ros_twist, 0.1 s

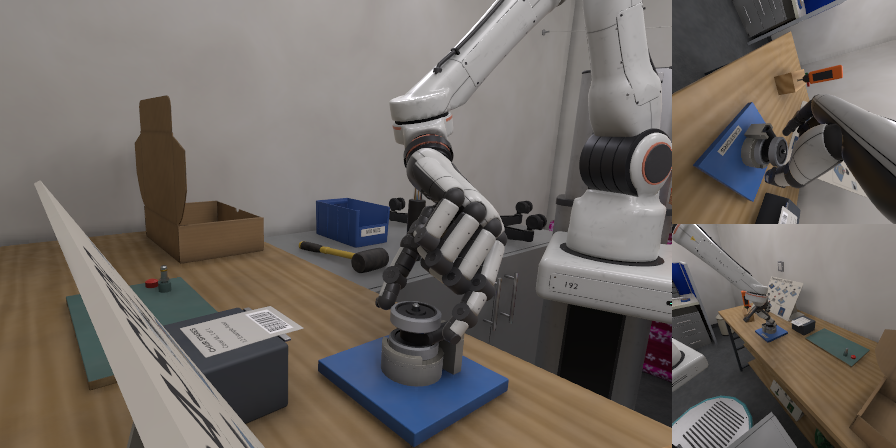R 568 -197 98, 54 -21 -82, 36 93 0, 52, tips 21 17 179, 21 117 181, 9 62 95, -14 59 81, -31 59 73. Base. Camera 1014 -46 291, -84 -51 -21, -52 85 3

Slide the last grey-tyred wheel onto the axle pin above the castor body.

twist: {linear: {x: 0.000, y: 0.000, z: 0.000}, angular: {x: 0.00, y: 0.00, z: 0.00}}
gripper: {position: 0.094}
thumb: {thumb_x: -0.001, thumb_y: -0.069, thumb_z: -0.020}
index: {index_x: 0.001, index_y: 0.013, index_z: 0.002}
middle: {middle_x: 0.000, middle_y: -0.004, middle_z: 0.019}
ring: {ring_x: 0.000, ring_y: 0.000, ring_z: 0.000}
little: {little_x: -0.008, little_y: -0.005, little_z: 0.027}
cmd_vel: {linear: {x: 0.000, y: 0.000}, angular: {z: 0.00}}
